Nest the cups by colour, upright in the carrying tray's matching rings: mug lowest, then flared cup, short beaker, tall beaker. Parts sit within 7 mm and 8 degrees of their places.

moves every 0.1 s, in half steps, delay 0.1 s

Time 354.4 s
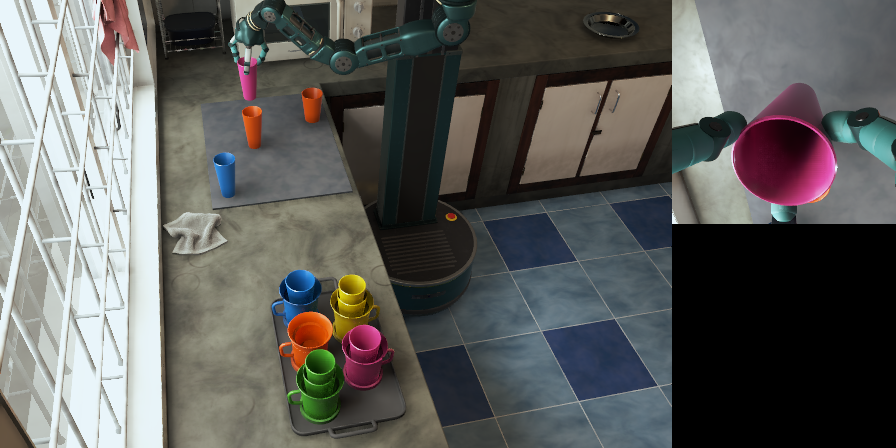C544 R436774722484598507589518458057t500464652i532518652m467519652e511762711

R547422389499480498500
R553446382499478498500
R555470377499478498500
R556488375500476500500
R557496372500476500500
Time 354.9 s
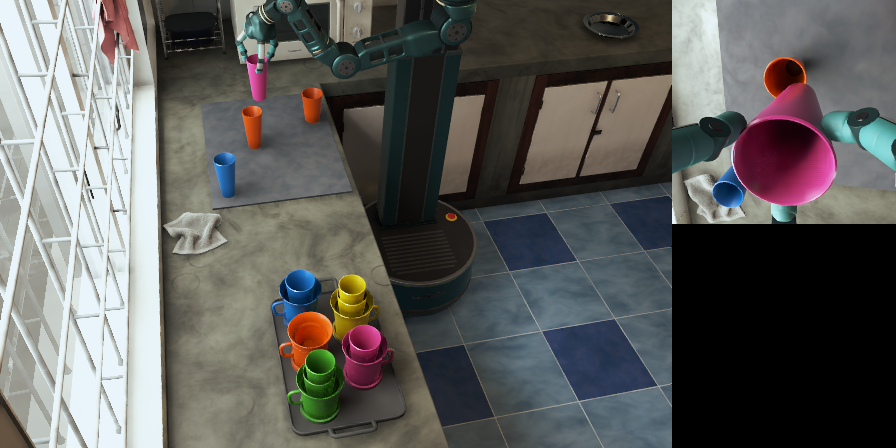C544 R449759692483599504595517474057t500464652i532518652m467519652e513759693

R559502371499476498500
R557500372499476498500
R556500375497474499500
R556500375497474499500
R555500373499476498500i490494497m511493496
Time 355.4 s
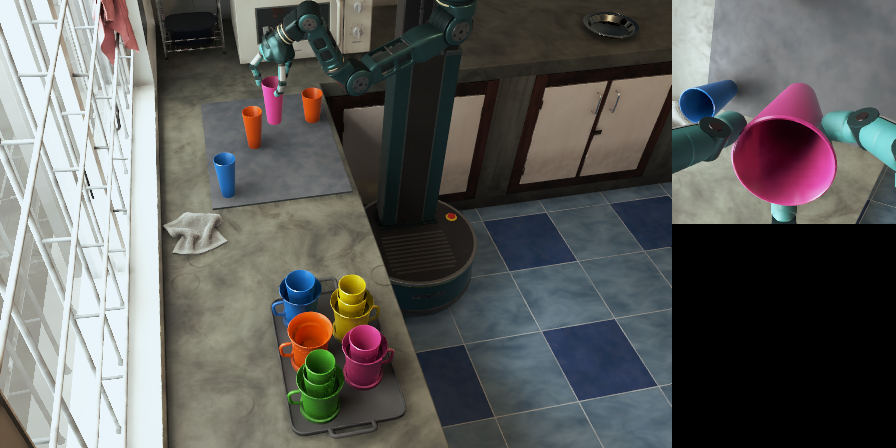C544 R463759659483599499599517496057t500464652i532518652m467519652e522761674

R555498373500476500500
R557498372498476501500
R560500373497476499500
R560500373497476499500
R563498376499478498500
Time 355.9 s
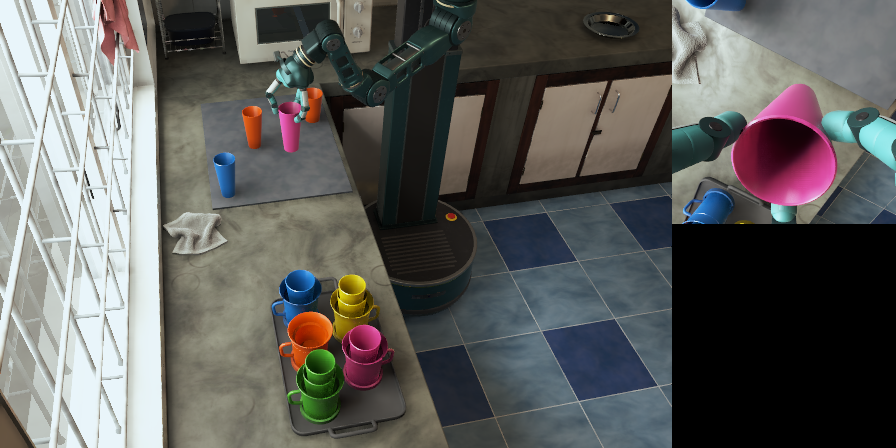C544 R478759626484599496597516517057t500464652i532518652m468519652e534757658

R564498380500478500500
R567498385498478501500
R562500400498482501500
R553500419497486499500
R536500446497490499500
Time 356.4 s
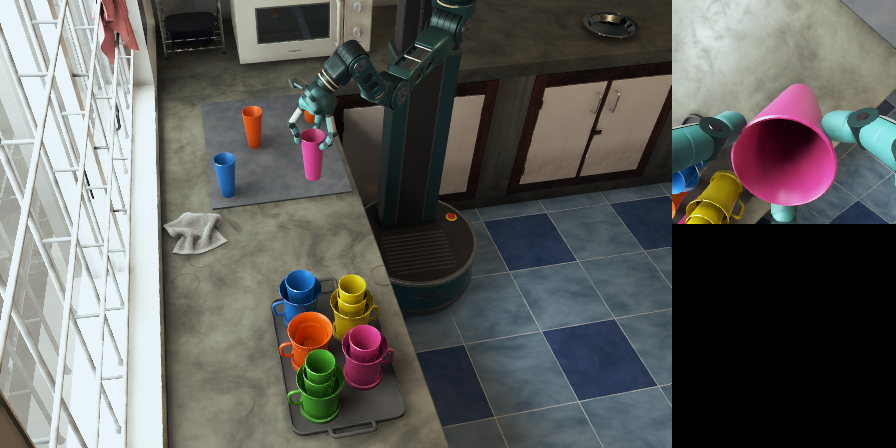C544 R493759599486599493593516533057t500464652i532518652m468519652e545751647

R522498469498494501500
R510498487
R505500496500498500500
hold
hold
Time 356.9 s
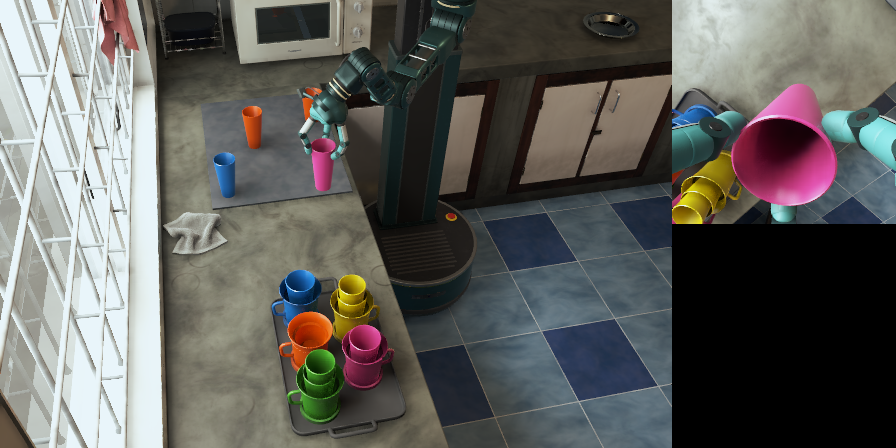C544 R499759590486599492591516538057t500464652i532518652m468519652e549749644

hold
hold
R498500501
hold
R498500501
Rm510493497
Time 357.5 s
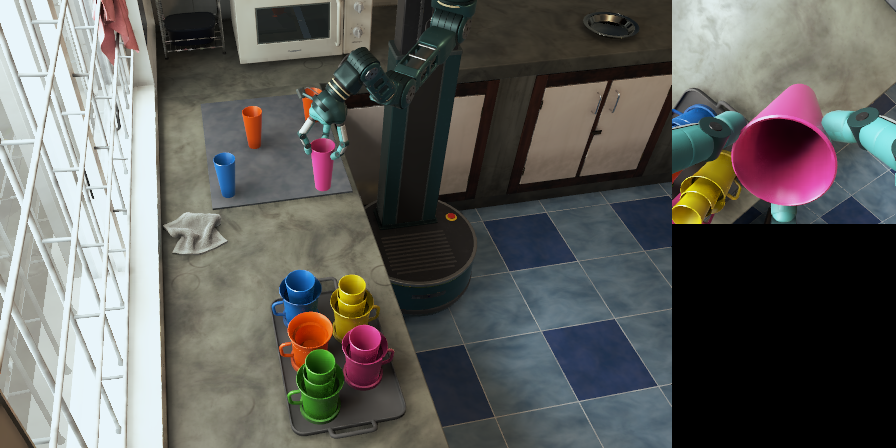C544 R498759591486599492591516538057t500464652i532518652m468519652e548749644

Rm510493497
Rm510493497
Rm510492497 B502500500
Rm510492497 B508500500
Rm510492497 B517500500
Rm510492497 B527500500
Rm510492497 B537500501
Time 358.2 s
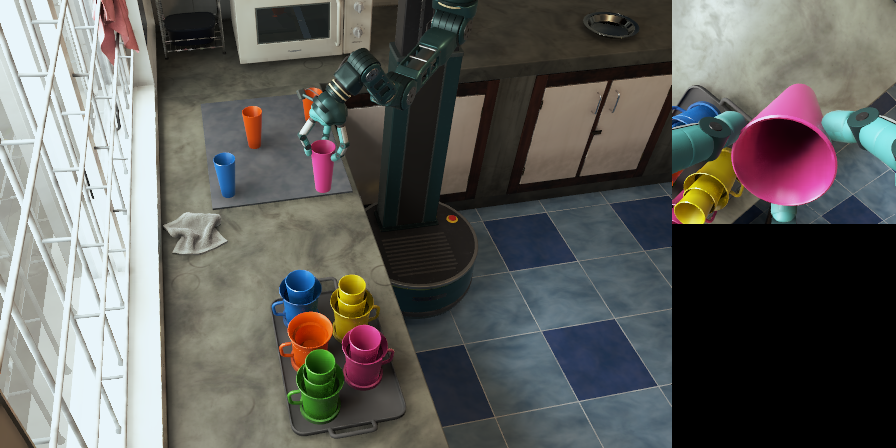C544 R499759586486599491591516538057t500464652i532518652m468519652e549749639

Rm510492497 B545500501
Rm510492497 B552500502
Rm510492497 B559500502
Rm510492497 B564500502
Rm510492497 B568500502
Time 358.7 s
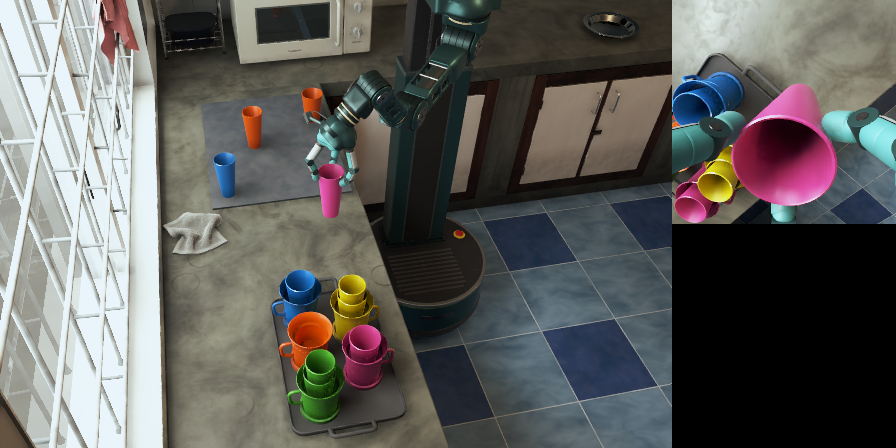C544 R505759558486599491591516539057t500464652i532518652m468519652e555749611

Rm510492497 B571500502
Rm510492497 B574500502
Rm510492497 B574500502
Rm510492497 B573500502
Rm510492497 B570500502
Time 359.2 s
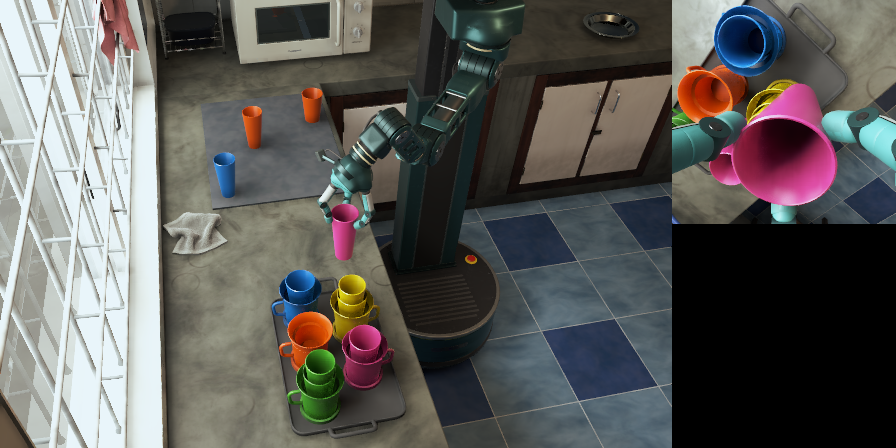C544 R514759520486599492591516539057t500464652i532518652m468519652e564749575

Rm510492497 B567500502
Rm510492497 B563500502
Rm510492497 B558500502
Rm510492497 B551500501
Rm510492497 B543500501
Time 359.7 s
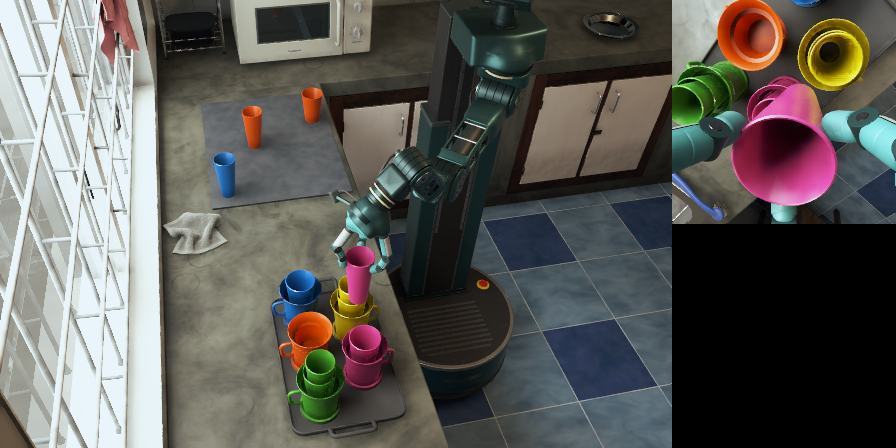C544 R522760488486599492590516540057t500464652i532518652m468519652e571749544

Rm510492497 B534500501
Rm510492497 B525500501
Rm510492497 B516500500
Rm510492497
Rm510492497
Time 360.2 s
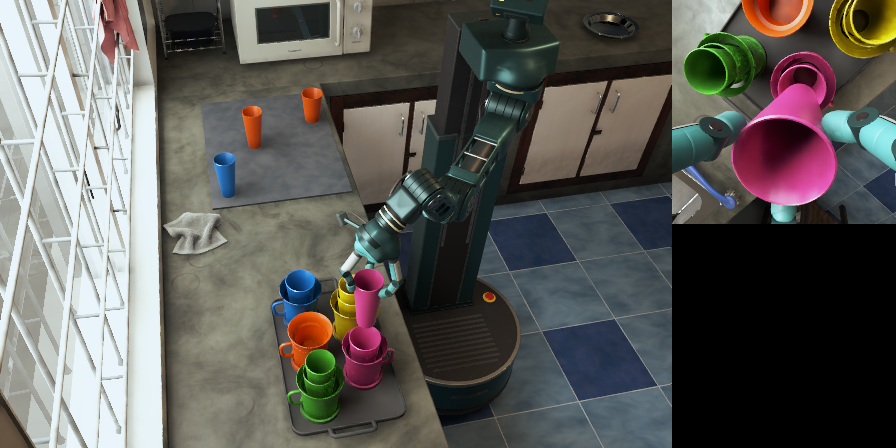C544 R525760477486599492590516540057t500464652i532518652m468519652e574749532

Rm510492497
Rm510492497
Rm510492497
Rm510492497
Rm510492497
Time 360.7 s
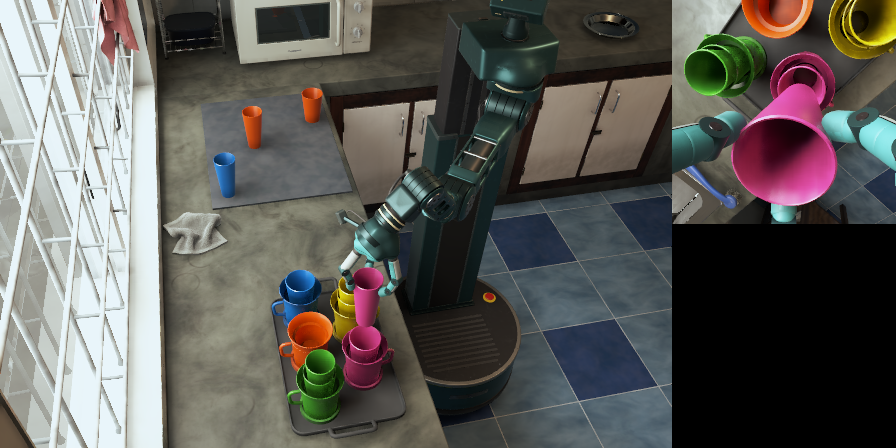C544 R525759477486599491590516540057t500464652i532518652m468519652e574749532

Rm510492497
Rm510492497
Rm510492497
Rm510492497
R501508497m510492497
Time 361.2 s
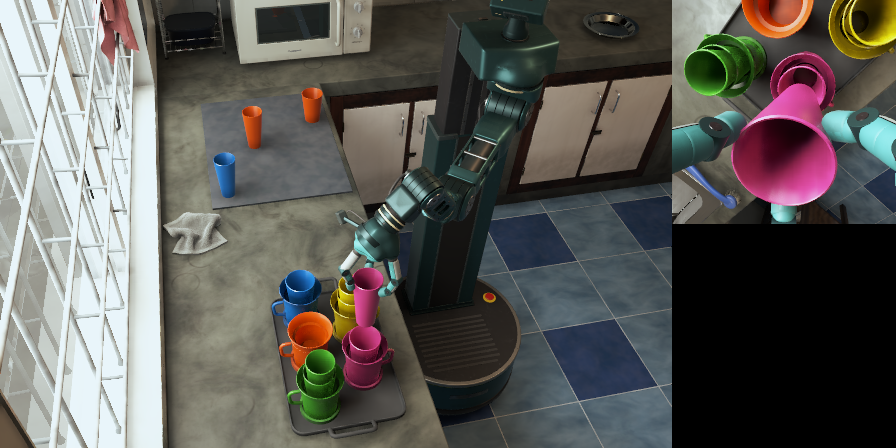C544 R524759478486599491590516540057t500464652i532518652m468519652e574749532

R504522494m510492497
R503548492503500501500m510492497
R502576495m510492497
R501600497i491494498m510492497
R500608500i491494498m510492497
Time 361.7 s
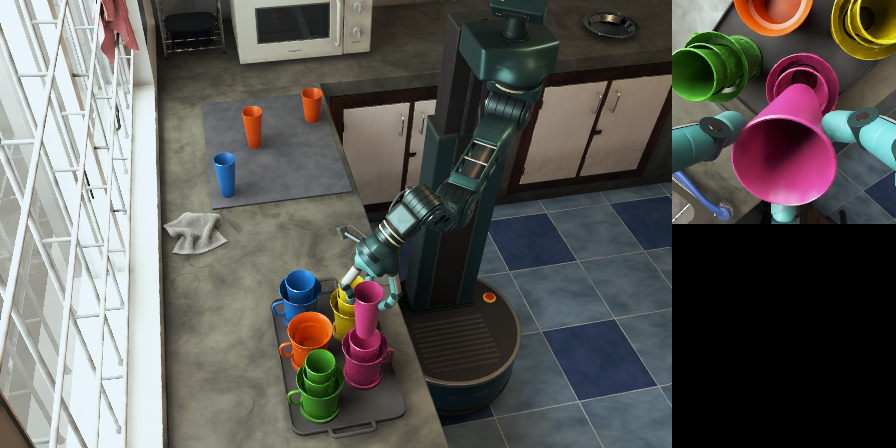C544 R525774476486599493590516540057t500464652i532518652m468519652e576759534

R501602502i490494498m510492497
R499590503m510492496
R500574500m510492497
R500560500m510492497
R500542500m510492497
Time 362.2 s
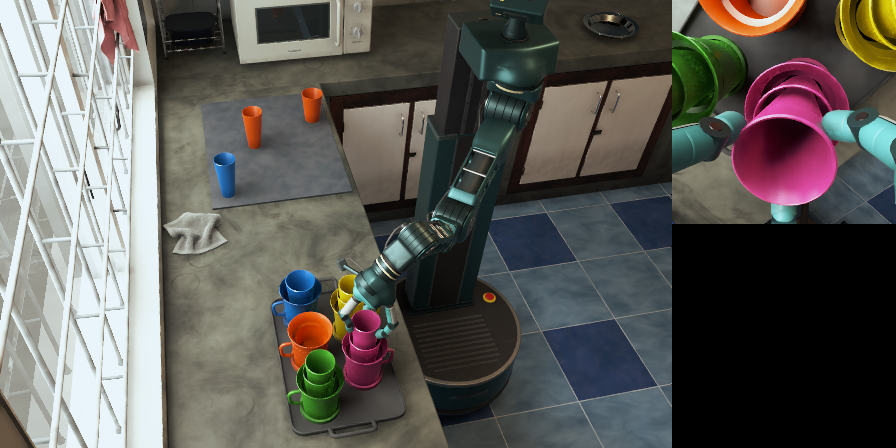C544 R525795476486599493590516540057t500464652i532518653m468519652e578771538

R501526502m510492497
R500514500i490493497m510492497
Rm510492497
Rm510492497
Rm510492497
Rm510492497
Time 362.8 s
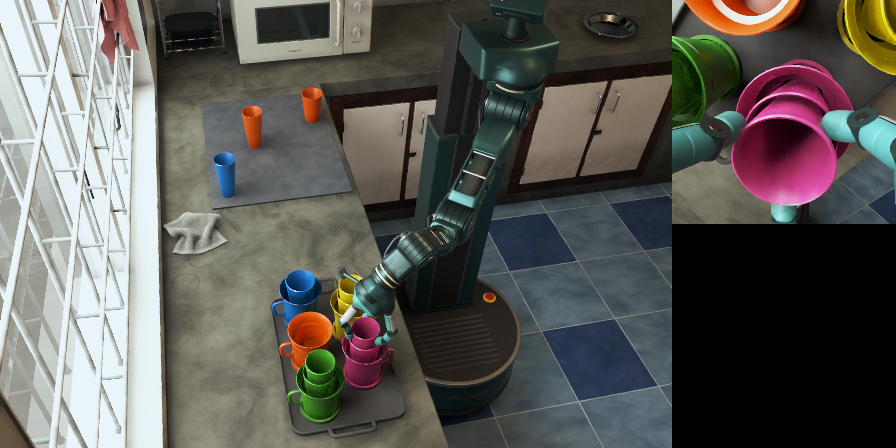C544 R525800476486599492590516540057t500464652i532518653m468519652e579775539

Rm510492497
Rm510492497 E502500
Rm510492497 E518500
Rm510492497 E545500
Ri490493497m510492497 E573500
Ri490493497m510492497 E585500
Ri490493497m510492497 E574500
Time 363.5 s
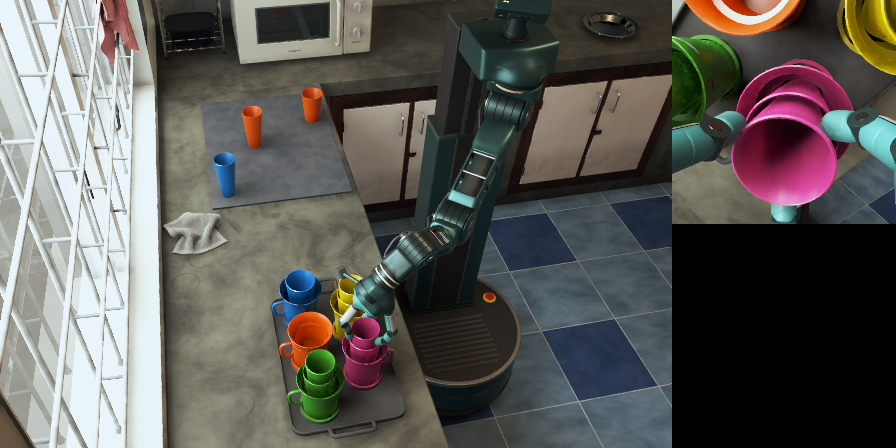C544 R525800476486599492590516540057t500464652i532518653m468519652e579775539

Ri490493497m510492497
Ri490493497m510492497
Ri490493497m510492497
Ri490493497m510492497
Ri490493497m510492497
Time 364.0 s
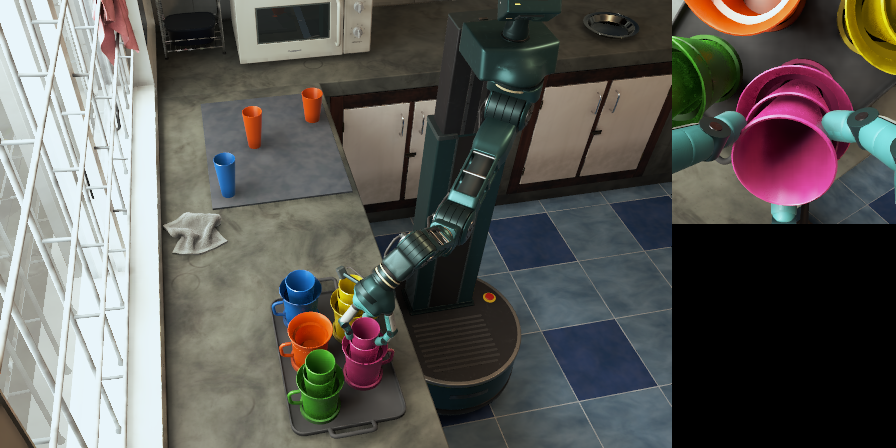C544 R525800476486599493590516540057t500464652i532518653m467519652e579775539

Ri490493497m510492497
Ri490493497m510492497
Rt500505498i494496498m506495498
R500500500t500501500i499499500m501499500
R500498500t500499500i501500500m499500500
Rt500498500i501501500m499501500
R500496500t500498500i502501500m499501500
Rt500497500i502501500m498501500
R500492500t500494500i506504500m494503500
R500486502t500494500
R500474502m496502500
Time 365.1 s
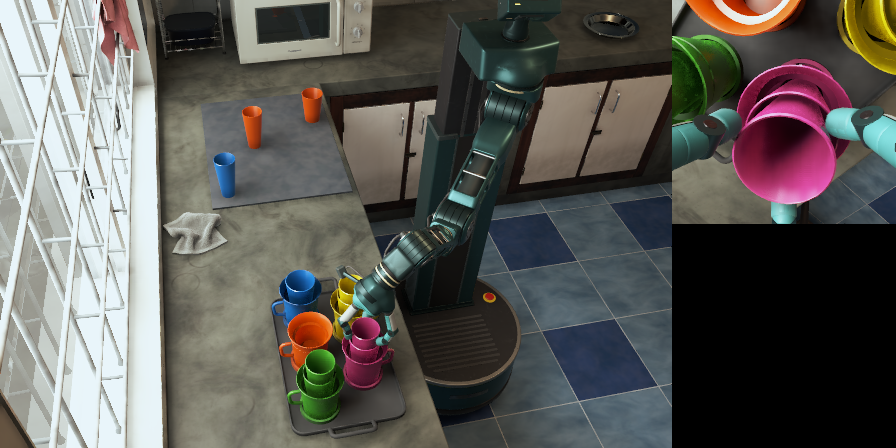C544 R525799476486599492590516540065t500459652i535520653m464521652e579775539

R500458500
R496452502t500496500i503502499m497502500
R484462510500500498500t500493500i506503499m495503500
R466480523500502496500i505503500
R441494539502502494500
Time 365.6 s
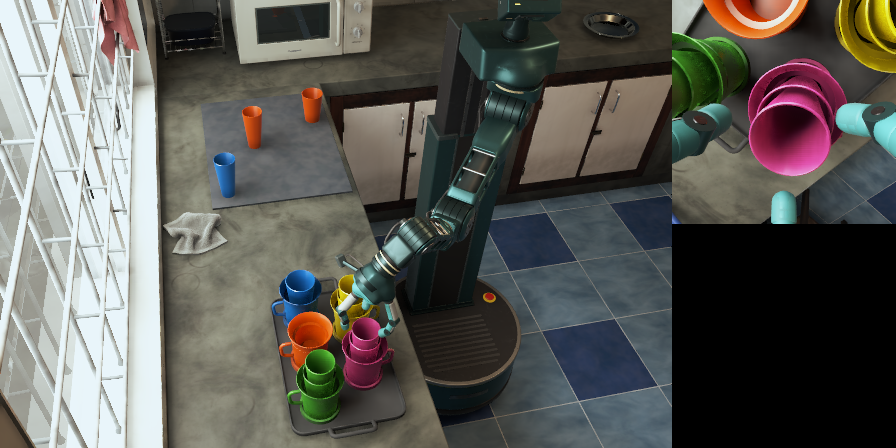C544 R523789478486599492590516540082t500451652i543525652m458524652e575769538

R421500555504504494500
R409500566504504494500
R413508571504504494500
R431526563504502494500
R453538545502502496500
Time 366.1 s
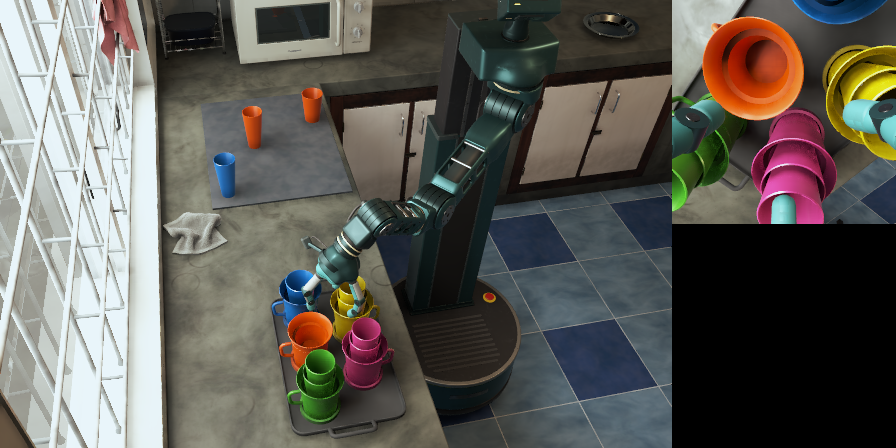C544 R503790493492600496592509538086t500448652i545526653m456525652e562765546

R474538526
R488526512
R496514504500500500500
hold
hold
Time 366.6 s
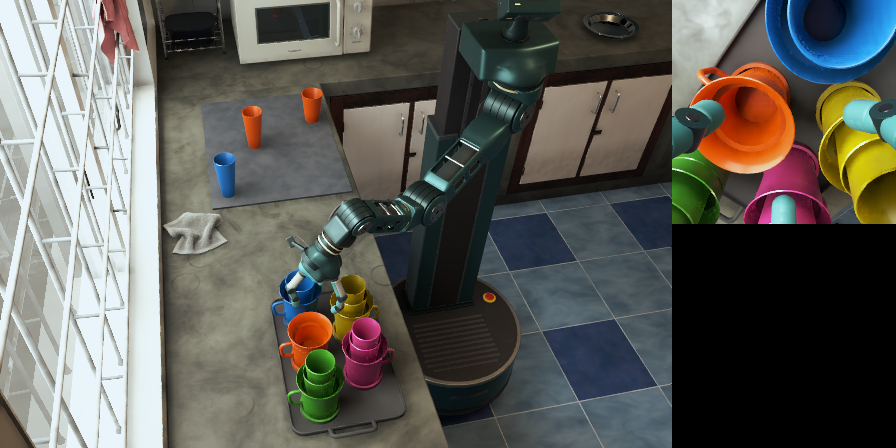C544 R498797498494600497593507537086t500448652i545526653m456525652e560768549

hold
hold
hold
R502498498
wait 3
B500500499
B500500495
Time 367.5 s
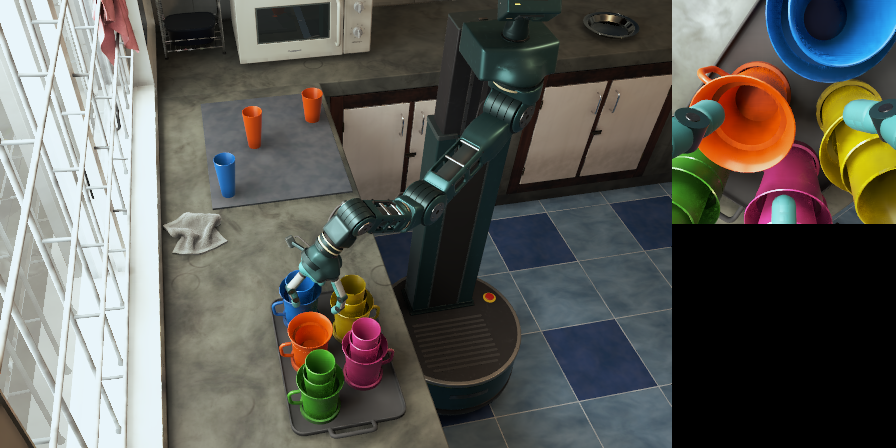C544 R498797498493600497593507537086t500448652i545526653m456525652e560768549

B500500488
B500500480
B500500473
R500500502 B500500467
R500500502 B500500460
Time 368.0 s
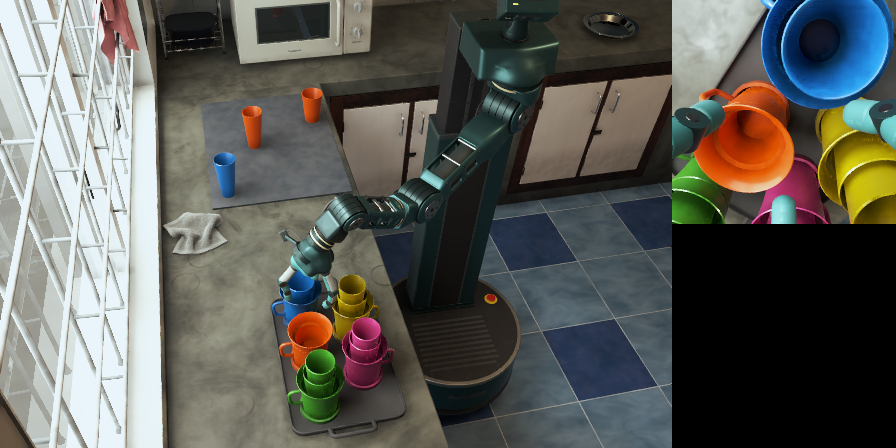C544 R490797505493600497595507531086t500448652i545526653m456525652e555768553

R498500502 B500500454
B500500447
B500500442
R500500502 B500500436
B500500432
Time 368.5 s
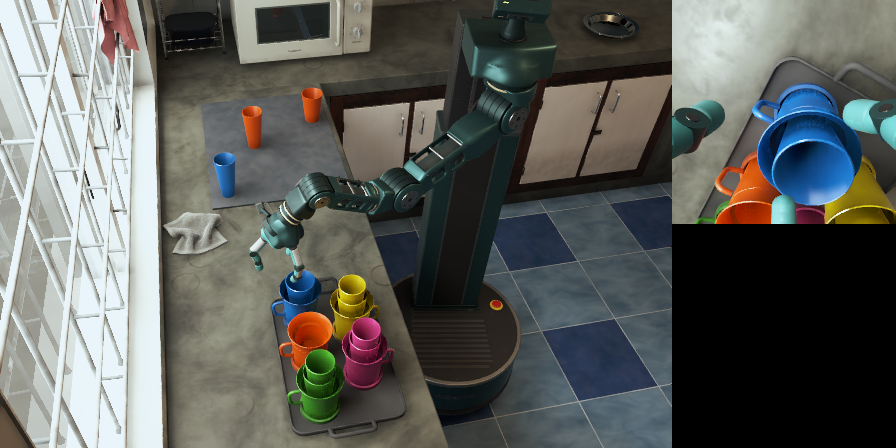C544 R470797529493600498599507514086t500448652i545526653m456525652e542768565

B500500427
B500500423
B500500419
B500500417
B500500414
